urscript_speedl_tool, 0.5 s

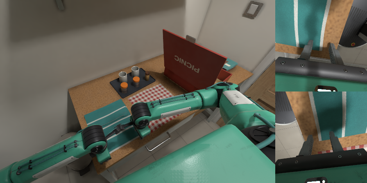R 8 652 286, -2 100 4, -51 -5 86, 43. L -156 651 183, -2 100 3, 51 4 -86, 43. Base. Head -24 48. Camera 682, 0 75 67, 100 0 0

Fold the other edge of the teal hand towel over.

speedl(in_tool([0.000, 0.001, 0.039, 0.00, 0.00, 0.02]), a=5) # right
rq_move(156) # right
speedl(in_tool([0.000, -0.002, 0.038, 0.00, 0.00, 0.00]), a=5) # left
rq_move(156) # left
set_base([0.000, 0.000, 0.000])
set_head([0.00, 0.00])
